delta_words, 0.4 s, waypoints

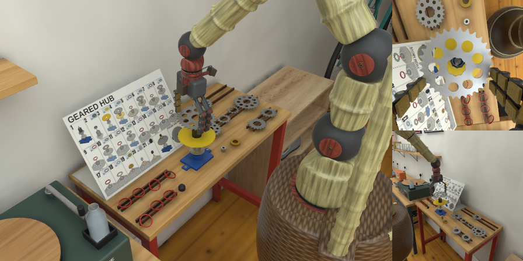R -23 729 1023, -4 100 6, 63 7 -77, 122. Base. Camera 919, 0 60 80, 100 1 0

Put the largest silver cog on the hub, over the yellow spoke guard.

R left 1 down 34 near 1 tipaway 0 close 12 B500500500
